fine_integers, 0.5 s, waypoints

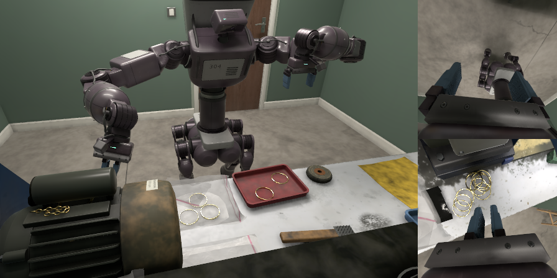R 807 -486 148, 39 -32 -86, -16 -95 28, 15. L 518 243 270, 0 0 -100, 0 -100 0, 94. Camera 1413 -328 615, -83 18 -52, 21 98 1
80715,-48629,14760,27556,-1350,6051,1549,51778,24300,27032,-31412,2,-18,9400

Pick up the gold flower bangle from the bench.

88441,-50712,6535,26242,-1729,7502,1549,51806,24297,26988,-31418,3,3,9400
